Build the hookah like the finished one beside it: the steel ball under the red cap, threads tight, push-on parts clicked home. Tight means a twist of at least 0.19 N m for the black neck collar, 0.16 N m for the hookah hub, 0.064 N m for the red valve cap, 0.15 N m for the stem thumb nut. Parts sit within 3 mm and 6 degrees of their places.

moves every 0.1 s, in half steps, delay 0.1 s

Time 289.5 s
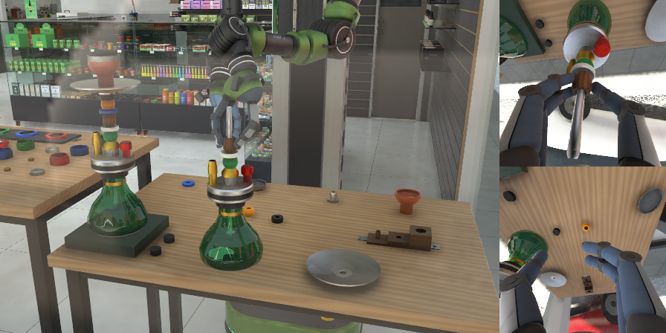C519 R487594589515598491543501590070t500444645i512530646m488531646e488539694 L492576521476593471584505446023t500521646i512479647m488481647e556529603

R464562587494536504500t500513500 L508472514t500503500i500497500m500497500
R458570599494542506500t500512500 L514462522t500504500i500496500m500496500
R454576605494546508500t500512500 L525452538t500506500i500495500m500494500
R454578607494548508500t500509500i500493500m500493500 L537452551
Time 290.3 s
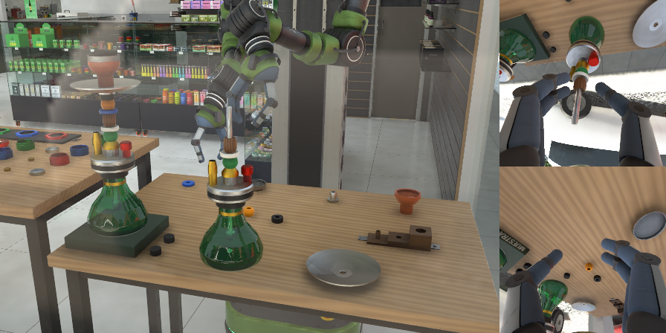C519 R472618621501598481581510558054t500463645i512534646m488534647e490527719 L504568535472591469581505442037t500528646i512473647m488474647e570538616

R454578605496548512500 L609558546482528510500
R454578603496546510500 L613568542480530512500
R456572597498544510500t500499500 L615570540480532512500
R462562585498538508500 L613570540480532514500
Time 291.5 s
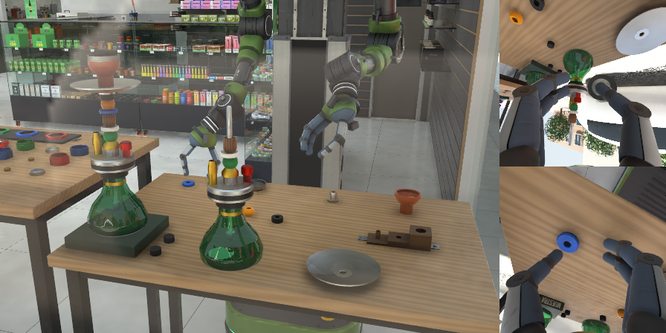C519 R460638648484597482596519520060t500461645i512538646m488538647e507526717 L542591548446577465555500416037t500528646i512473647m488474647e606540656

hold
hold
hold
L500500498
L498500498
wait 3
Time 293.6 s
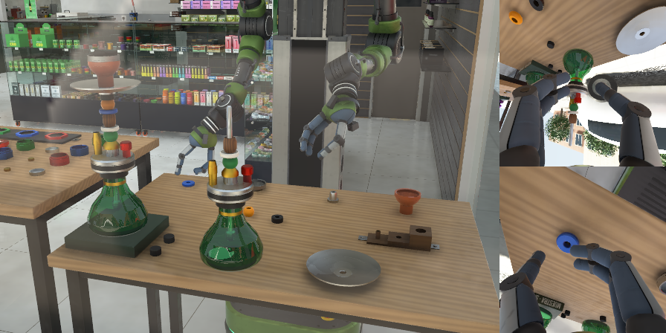C519 R460640648484597482596519520043t500433646i512492633m488493635e506526717 L541591548446577465555500416037t500528646i512473647m488474647e606540656

R500542498
R500542500
R500534498
R500522500
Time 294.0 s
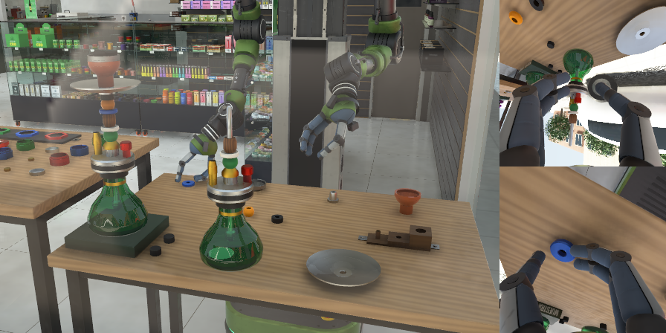C519 R460647648484597482596520520043t500433646i512492633m488493635e502529714 L541591548446577465555500416037t500528646i512473647m488474647e606540656

R500514500
hold
hold
hold
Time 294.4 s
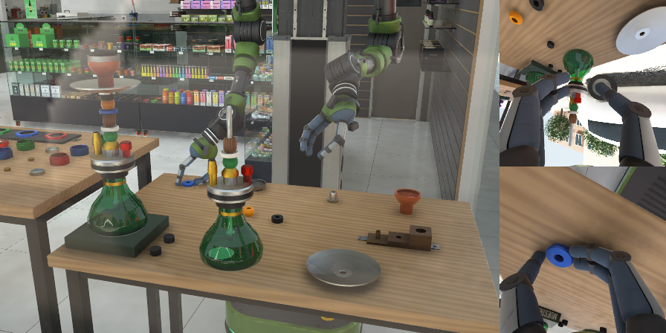C519 R460648648483597482596520520040t500435646i512491632m488493635e502530712 L541591548446577465555500416037t500528646i512473647m488474647e606540656

Rt500502500
Rt500505501i500501502
Rt500507502
Rt500508502i500502502
Rt500507502
Rt500506501i500503502
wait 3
R502502500
R502500500
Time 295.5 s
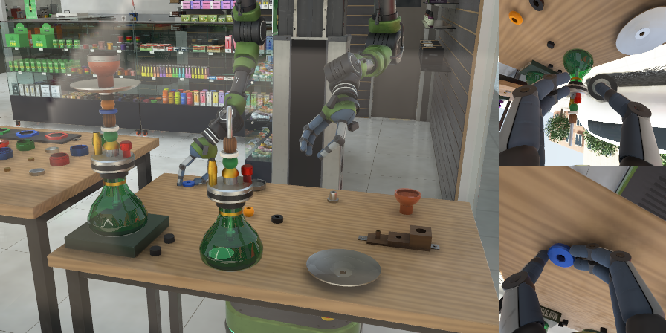C519 R459648648483597482596521520036t500440647i512492633m488493635e502530712 L541591548446577465555500416037t500528646i512473647m488474647e606540656

hold
Ri500499500
Ri500498499
Ri500498498m500499499
Ri500498498
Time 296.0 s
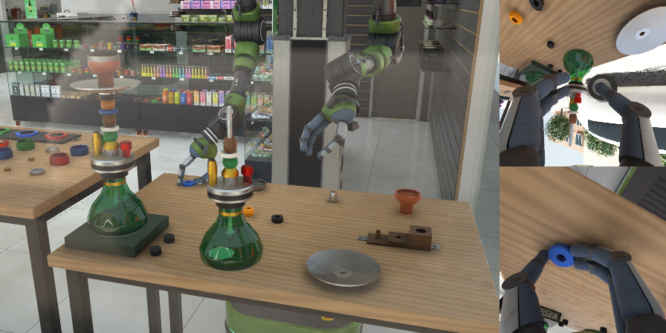C519 R459648648483597482596520520035t500440647i512492633m488493635e502530712 L541591548446577465555500416037t500528646i512473647m488474647e606540656

Ri500498498
Rt500499499i500498498
Rt500500499
hold
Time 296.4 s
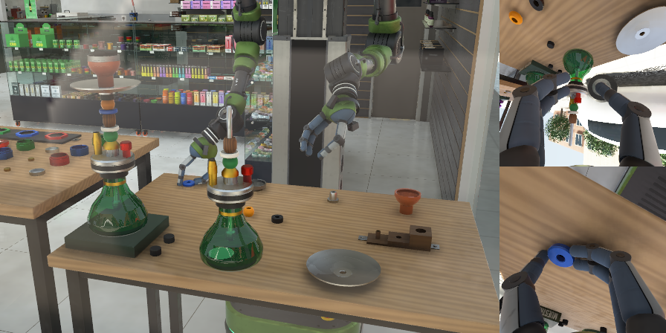C519 R459648648483597482596520520036t500439647i512491632m488493634e502530712 L541591548446577465555500416037t500528646i512473647m488474647e606540656

hold
Ri500499500
Rt500501500i500499501
hold
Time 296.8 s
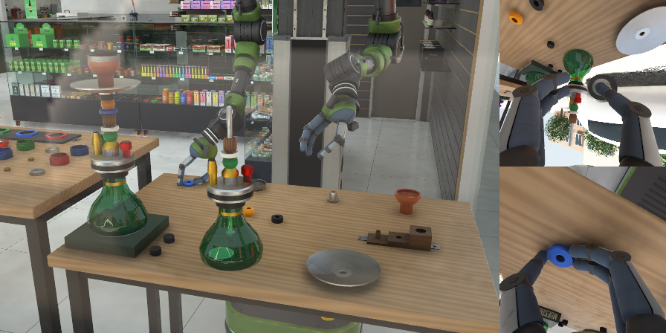C519 R459648648483597482596520520036t500439646i512491632m488493634e502530712 L541591548446577465555500416037t500528646i512473647m488474647e606540656

hold
Ri500500501
Rt500501499i500501500
Ri500502500
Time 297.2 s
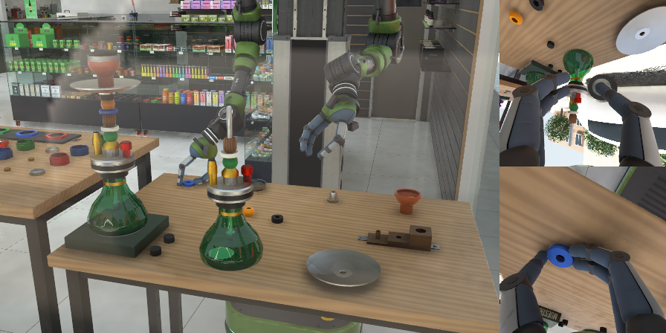C519 R459648648483597482596520520036t500439645i512491633m488493634e502530712 L541591548446577465555500416037t500528646i512473647m488474647e606540656

hold
Ri500502500
Rm500501501
hold
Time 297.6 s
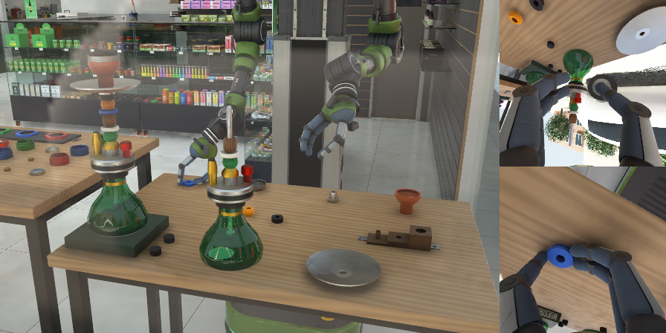C519 R459648648484597482596520520036t500439645i512493633m488493634e502530712 L541591548446577465555500416037t500528646i512473647m488474647e606540656

Rt500508501i500499500
Ri500498500
Rt500508501
Rt500508501m500499499
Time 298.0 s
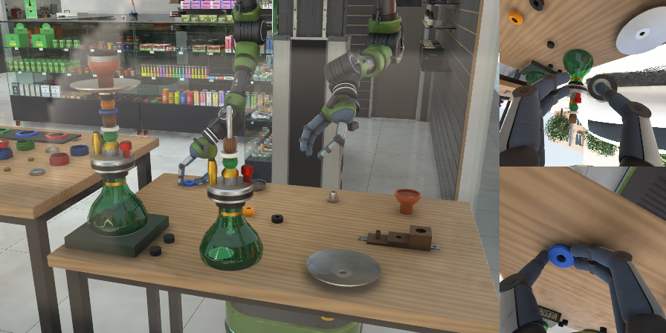C519 R459648648483597482596520520034t500442645i512493634m488494635e502530712 L541591548446577465555500416037t500528646i512473647m488474647e606540656

Rm500498499
Rm500497498
Rm500496498
Rm500496497
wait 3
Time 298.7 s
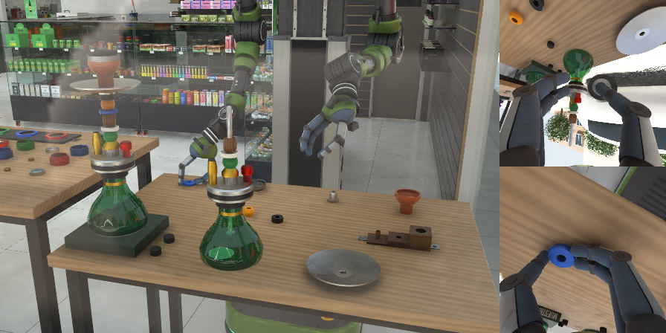C519 R459648648483597482596520521034t500443645i512493634m488494635e502530712 L541591548446577465555500416037t500528646i512473647m488474647e606540656

hold
R500498500
R500492500
R500482500
R500472500
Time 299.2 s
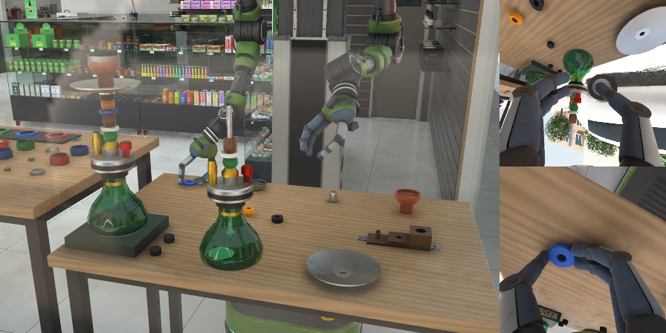C519 R459646648484597482596520521033t500443645i512493634m488494635e503529713 L541591548446577465555500416037t500528646i512473647m488474647e606540656

R502472500i500497498
R502476500m500497498
R500484500m500498499
hold
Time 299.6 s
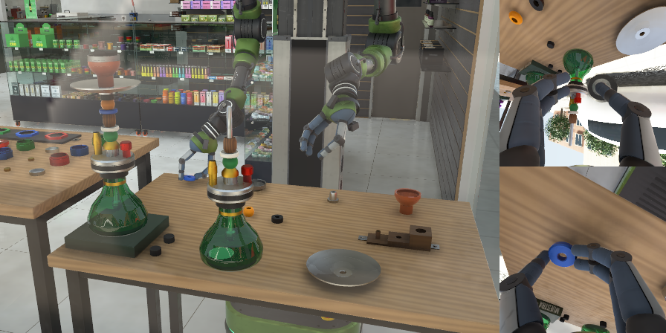C519 R460642648484597482596520520033t500444645i512494635m488494635e503528716 L541591548446577465555500416037t500528646i512473647m488474647e606540656

R500496500i500496497m500499499
hold
hold
R500498500
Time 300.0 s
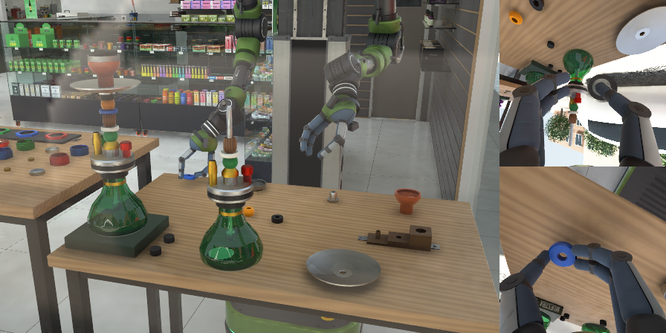C519 R460642648484597482596520520033t500444645i512494635m488494635e503527716 L541591548446577465555500416037t500528646i512473647m488474647e606540656

hold
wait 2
R504492490
R506484478
R513466456
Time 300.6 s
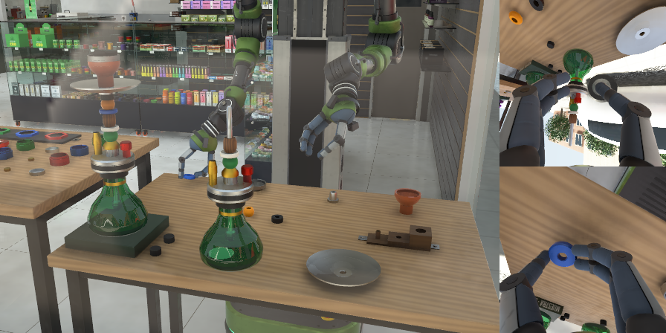C519 R460641646484597482596520521033t500444645i512494635m488494635e498527718 L542591548446577465555500416037t500528646i512473647m488474647e606540656

R519450436
R528434415
R536424401
R540418393
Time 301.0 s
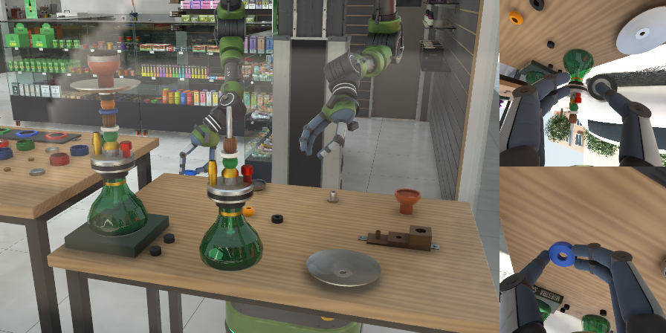C519 R464631633484597482596520520033t500444645i512494635m488494635e481529716 L541591548446577465555500416037t500528646i512473647m488474647e606540656

R540416391
R538414391
R538414391
R536414391
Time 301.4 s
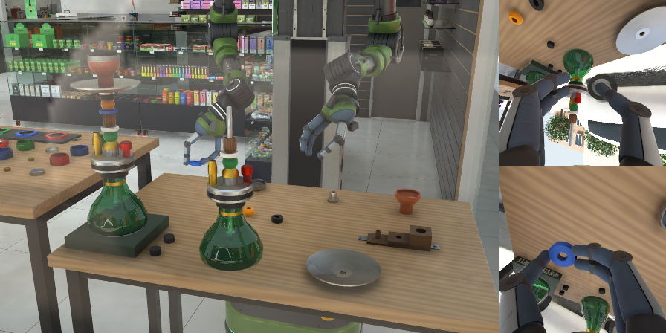C519 R469618617484597482596520520033t500444645i512494635m488494635e478534706 L541591548446577465555500416037t500528646i512473647m488474647e606540656

R536414391500502500500
R536414389
R538414389
R538414391
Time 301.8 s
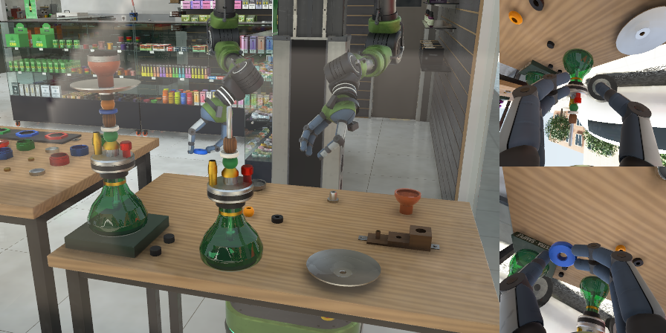C519 R476602596483597482596520520033t500444645i512494635m488494635e481539692 L541591548446577465555500416037t500528646i512473647m488474647e606540656

R538414391
R536414391
R536414391
R536414393
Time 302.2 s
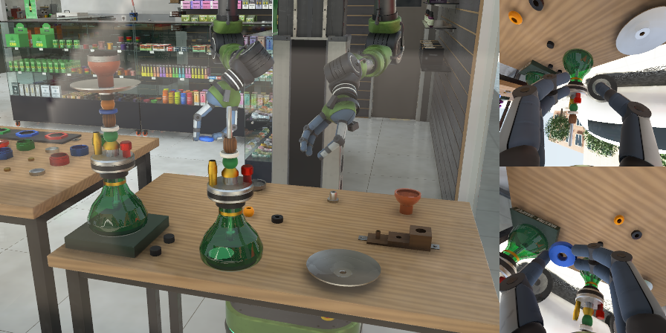C519 R482587577483597482596520520033t500444645i512494635m488494635e486543673 L541591548446577465555500416037t500528646i512473647m488474647e606540656

R536412393
R536414393
R536414391
R536412391
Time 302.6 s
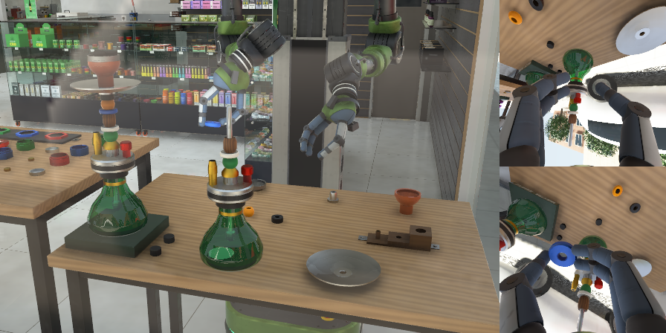C519 R488575561483597482596520520033t500444645i512494635m488494635e492542653 L541591548446577465555500416037t500528646i512473647m488474647e606540656

R536412393 L500498502
R536416391
R534424391
R530438393
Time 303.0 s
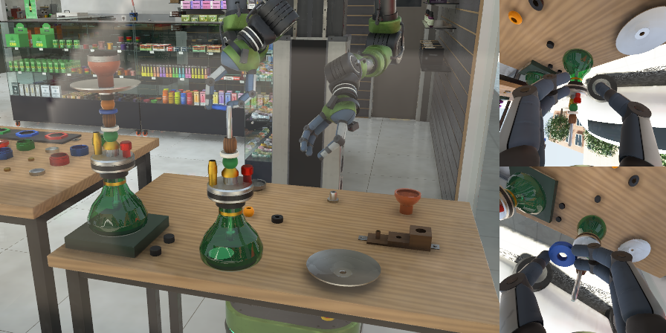C519 R495559539483597483596520520033t500444645i512494635m488494635e498535631 L541591548446577465555500416037t500528646i512473647m488474647e606540656

R526454403
R518472424
R511484448
R505492472
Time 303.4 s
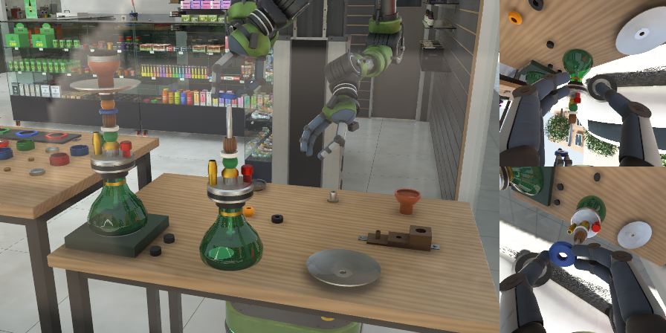C519 R498553526483597483596520520033t500444645i512494635m488494635e502528618 L542591548446577465555500416037t500528646i512473647m488474647e606540656

R502496486
hold
hold
hold
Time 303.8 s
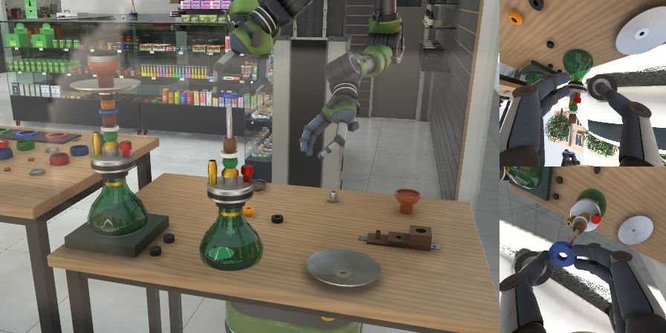C519 R499553522483597482596520520033t500444645i512494635m488494635e502526616 L542591548446577465555500416037t500528646i512473647m488474647e606540656

hold
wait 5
R498500502504500496500
R498504502508498492500
R496510502512498488500
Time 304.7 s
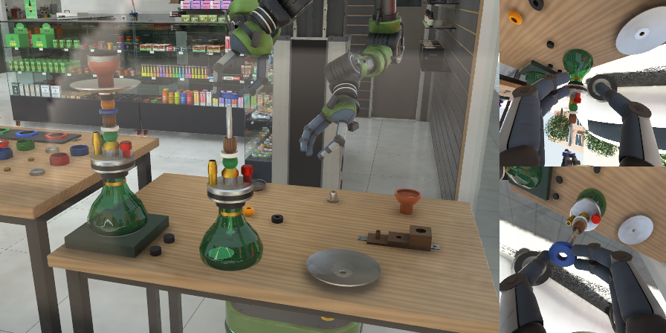C519 R499553522485598484596518520033t500444645i512494635m488494635e502526615 L542591548446577465555500416037t500528646i512473647m488474647e606540656

R498518504512498486500
R498528504506500488500
R498538504498500490500
R498556506490500494500
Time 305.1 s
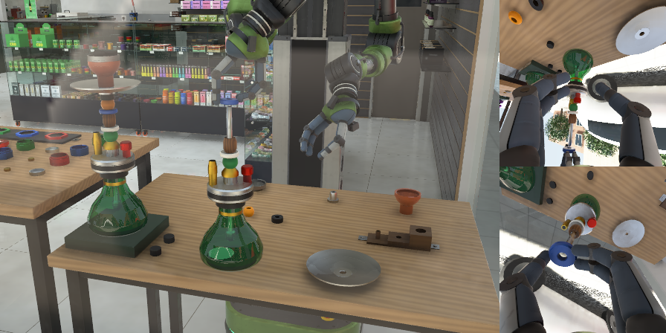C519 R498558523492599488597510521033t500444645i512494635m488494635e500526615 L541591548446577465555500416037t500528646i512473647m488474647e606540656

R500568506488500494500
R500572506490500496500
R500564504
R500546504
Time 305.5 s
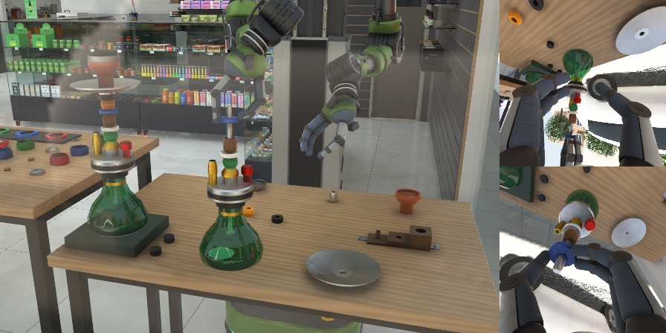C519 R498568523495598483597509521033t500444645i512494634m488494635e499529619 L541591548446577465555500416037t500528646i512473647m488474647e606540656

R500530504
hold
hold
hold
